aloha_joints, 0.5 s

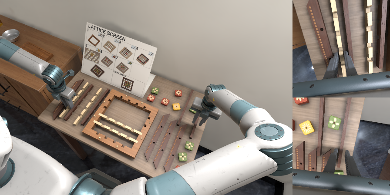R joints -64 134 35 94 -71 54 -147, 617 -409 59, 0 0 -100, -1 -100 0, 25. L joints 96 51 -122 134 -106 68 -96, 426 251 17, 0 0 -100, -1 -100 0, 19. Torso joints 701. Base. Camera 98 -303 940, 51 18 -84, 41 -91 5
[1.683, 0.891, -2.125, 2.331, -1.857, 1.189, -1.679, 0.15, -1.123, 2.338, 0.606, 1.636, -1.239, 0.948, -2.559, 0.19, 0.701, 0.000, 0.000, 0.000]

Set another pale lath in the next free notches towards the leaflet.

[1.730, 0.876, -2.083, 2.350, -1.778, 1.222, -1.620, 0.00, -1.123, 2.337, 0.606, 1.636, -1.239, 0.948, -2.559, 0.19, 0.702, 0.000, 0.000, 0.000]
